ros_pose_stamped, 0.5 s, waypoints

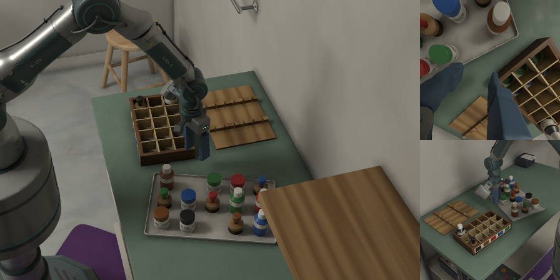R 558 -184 98, -1 0 -100, -14 99 1, 52. Base. Camera -156 -1238 1432, 42 56 -72, 82 -57 4
pose: {position: {x: 0.5580, y: -0.1839, z: 0.0985}, orientation: {x: 0.073, y: -0.997, z: -0.003, w: 0.003}}
gripper: {position: 0.0519}
base: {forward: 0.0000, left: 0.0000, turn_left: 0.000}

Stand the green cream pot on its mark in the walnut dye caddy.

pose: {position: {x: 0.5609, y: -0.2764, z: 0.0868}, orientation: {x: 0.072, y: -0.997, z: 0.001, w: 0.003}}
base: {forward: 0.0000, left: -0.0001, turn_left: 0.000}
